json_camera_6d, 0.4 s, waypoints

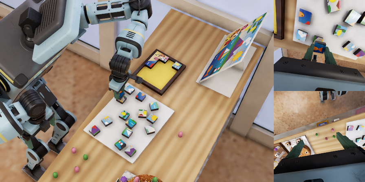R -356 161 1529, -5 58 82, 57 -66 50, 110. L -79 9 1841, -5 57 82, -48 70 -53, 35. Base. Camera 1579, 5 -58 -81
{"right": {"position": [-0.356, 0.161, 1.529], "rotation": [-0.823, -0.485, 0.295, 0.565, -0.657, 0.498], "gripper": 0.110}, "left": {"position": [-0.079, 0.009, 1.841], "rotation": [0.874, 0.422, -0.240, -0.483, 0.701, -0.525], "gripper": 0.035}, "base": [0.000, 0.000, 0.000]}

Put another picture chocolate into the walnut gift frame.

{"right": {"position": [-0.356, 0.161, 1.529], "rotation": [-0.824, -0.484, 0.295, 0.565, -0.657, 0.499], "gripper": 0.110}, "left": {"position": [0.000, -0.083, 1.913], "rotation": [0.831, 0.480, -0.281, -0.553, 0.662, -0.505], "gripper": 0.031}, "base": [0.000, 0.000, 0.000]}
